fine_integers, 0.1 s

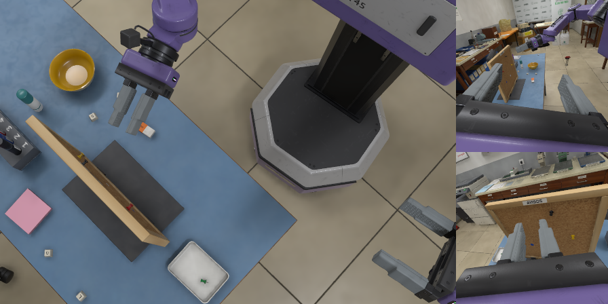R 553 -264 1084, 96 18 -22, 16 -98 -10, 26. L 452 200 1177, 1 -100 -7, -95 1 -32, 94. Camera 639 18 1871, -19 -13 -97, -59 80 1
55288,-26445,108365,-23279,-929,-18364,2569,45161,20021,117697,10879,-15047,14141,9400

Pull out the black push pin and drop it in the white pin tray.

56606,-27343,105518,-24188,629,-19846,2569,45166,20045,117695,10872,-15043,14139,9400
